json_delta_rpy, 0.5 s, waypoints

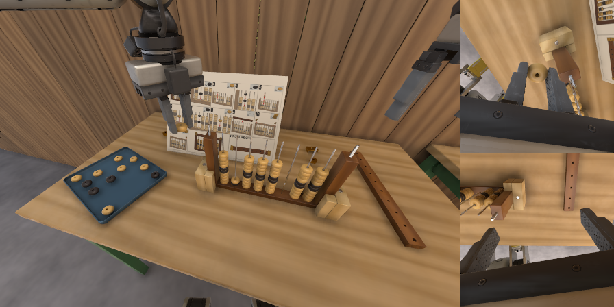R 369 -330 286, 0 0 -100, 0 -100 0, 110. L 412 114 232, 0 0 -100, 67 -74 -1, 25. Base. Head 1 41. Camera 124 2 401, 76 1 -66, 2 -100 0

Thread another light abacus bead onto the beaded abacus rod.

{"right": {"position": {"x": 0.1, "y": -0.1, "z": -0.3}, "rotation": {"roll": 0.1, "pitch": 0.0, "yaw": 0.0}}, "left": {"position": {"x": 12.6, "y": -116.5, "z": 1.9}, "rotation": {"roll": 0.0, "pitch": 0.0, "yaw": -0.5}, "grip": 0.16}, "base": {"forward": -0.1, "left": 0.0, "turn_left": 0.0}}
